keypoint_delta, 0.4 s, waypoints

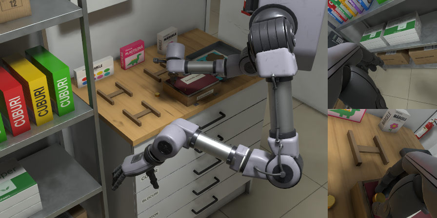R 36 1167 1805, -1 100 -1, 9 1 100, 15, tips 15 31 124, 22 61 125, 5 61 125, -12 42 56, -28 40 51. L -85 1060 1062, 0 100 0, 98 0 -22, 96, tips 15 12 123, 26 -105 124, 5 -106 125, -16 -106 122, -40 -102 103. Base. Camera 1239, 0 59 81, 100 0 0

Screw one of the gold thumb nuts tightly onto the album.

R500500500486500525514500478t501510497i500495499m500496498r500500500l500499500 L500500500500500500500500500 B500500500
